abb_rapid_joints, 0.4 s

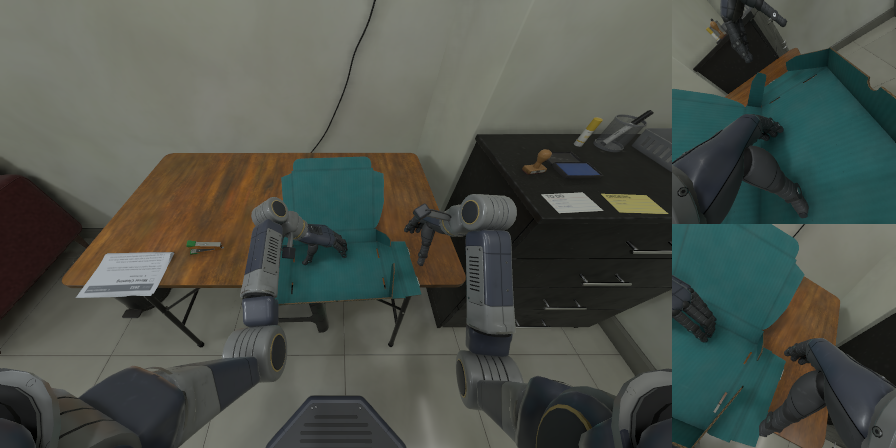R joints 25 29 -19 101 23 -96 5, 508 -213 114, -11 20 -97, 99 4 -11, 96, tips 15 -12 123, 21 106 124, 4 106 125, -13 107 121, -28 105 102. L joints -20 37 24 65 26 -91 -74, 531 33 14, -2 -7 -100, -23 97 -6, 96, tips 15 15 120, 21 -105 124, 4 -106 125, -13 -107 121, -28 -105 102. Torso joints 529. Base. Head 0 48. Camera 109 -1 639, 67 0 -74, 0 -100 0
T_ROB_R: MoveAbsJ [25.5,28.7,-19.4,100.6,22.6,-96.3,5.3], vmax, fine, tool0;
T_ROB_R: g_MoveTo 96.0;
T_ROB_R: Set_thumb [15.5,-12.2,123.0];
T_ROB_R: Set_index [21.4,106.1,124.1];
T_ROB_R: Set_middle [3.8,106.2,125.3];
T_ROB_R: Set_ring [-12.8,107.0,121.5];
T_ROB_R: Set_little [-28.2,104.7,102.0];
T_ROB_L: MoveAbsJ [-20.2,36.6,24.4,65.0,25.6,-91.1,-74.5], vmax, fine, tool0;
T_ROB_L: g_MoveTo 96.0;
T_ROB_L: Set_thumb [14.7,15.3,120.1];
T_ROB_L: Set_index [20.8,-105.3,123.8];
T_ROB_L: Set_middle [4.0,-106.4,125.3];
T_ROB_L: Set_ring [-12.6,-106.7,121.3];
T_ROB_L: Set_little [-28.0,-104.6,102.0];
Set_torso [529.3];
Set_base [0.0,0.0,0.0];
Set_head [0.0,48.0];

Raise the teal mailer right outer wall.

T_ROB_R: MoveAbsJ [31.6,14.3,-13.6,108.7,26.8,-81.1,1.6], vmax, fine, tool0;
T_ROB_R: Set_thumb [15.7,-11.8,123.5];
T_ROB_R: Set_index [20.8,106.1,124.6];
T_ROB_R: Set_middle [3.9,105.9,125.2];
T_ROB_R: Set_ring [-12.7,106.7,121.3];
T_ROB_R: Set_little [-28.4,104.1,102.8];
T_ROB_L: MoveAbsJ [-20.0,36.7,24.1,63.1,24.4,-90.5,-74.6], vmax, fine, tool0;
T_ROB_L: Set_thumb [11.6,16.3,119.4];
T_ROB_L: Set_index [20.8,-105.0,124.0];
T_ROB_L: Set_middle [2.1,-104.5,126.2];
T_ROB_L: Set_ring [-12.7,-106.9,121.3];
T_ROB_L: Set_little [-27.9,-104.7,101.7];
Set_head [-0.1,48.1];
